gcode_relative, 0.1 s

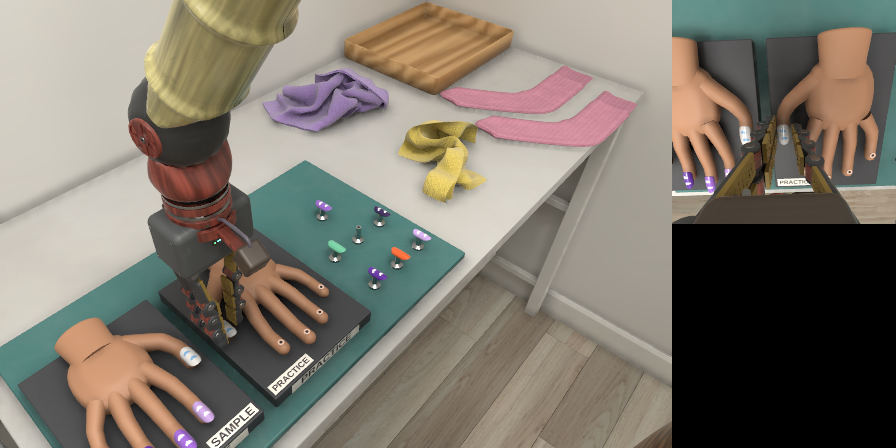R 606 -142 66, 0 0 -100, -39 -92 0, 21. Camera 358 181 586, 23 -69 -68, -94 -33 2

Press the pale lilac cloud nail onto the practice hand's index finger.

G91 G1 X0.2 Y0.0 Z5.0 A0.0 B0.0 C0.0 S30.7
